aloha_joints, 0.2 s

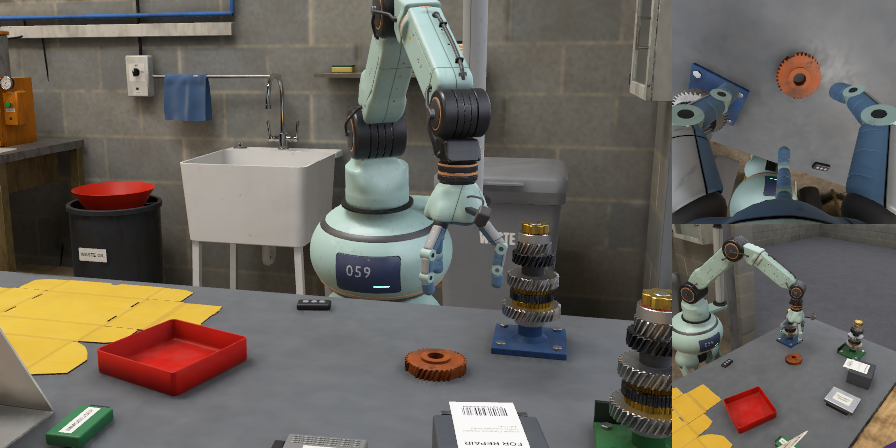R joints -24 36 82 -3 56 116, 515 230 147, -1 0 -100, 0 -100 0, 111, tips 0 -64 147, 55 32 147, -55 32 147. Torso joints 287. Base. Camera 1669 333 487, -95 -24 -22, -24 97 -1
[-0.414, 0.629, 1.433, -0.059, 0.977, 2.021, 0.78, 0.000, -0.064, 0.147, 0.055, 0.032, 0.147, -0.055, 0.032, 0.147, 0.287, 0.000, 0.000, 0.000]

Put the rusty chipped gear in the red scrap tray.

[-0.381, 0.689, 1.426, -0.059, 0.913, 1.960, 0.79, 0.000, -0.064, 0.147, 0.056, 0.032, 0.146, -0.055, 0.032, 0.147, 0.287, 0.000, 0.000, 0.000]
